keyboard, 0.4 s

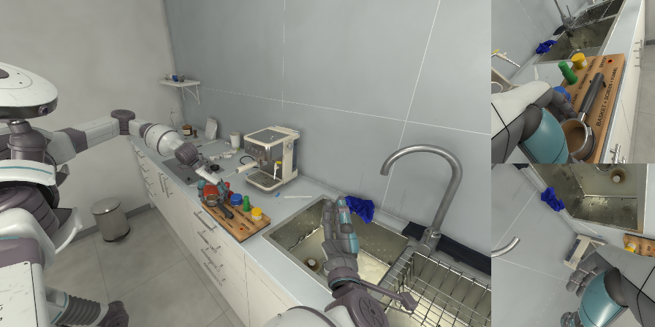R 219 371 465, 9 -70 70, 3 71 71, 36, tips 21 30 153, 34 86 155, 9 86 155. L -198 637 895, -6 100 -7, -99 -6 10, 76, tips 22 -10 153, 34 -106 155, 9 -108 154. Base. Camera 696, -2 45 89, 100 5 0

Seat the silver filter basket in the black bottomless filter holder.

L> d1 r22 x2 middle 0 2 0
